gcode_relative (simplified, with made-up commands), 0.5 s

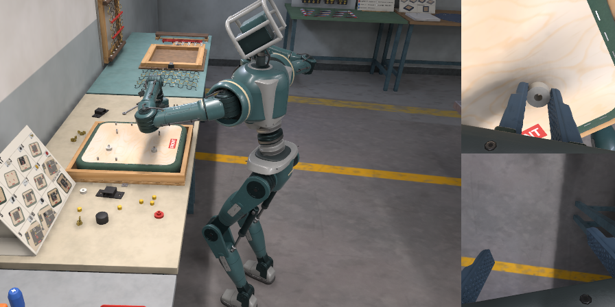R 293 -455 186, 0 0 -100, 71 70 0, 110. L 462 146 121, 0 0 -100, -27 -96 0, 25. Base. Camera -706 1581 1030, 41 -76 -50, -87 -50 4

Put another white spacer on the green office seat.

T2 G91 G1 X-14.3 Y5.4 Z-15.6 A0.0 B0.0 C0.0 S18.5
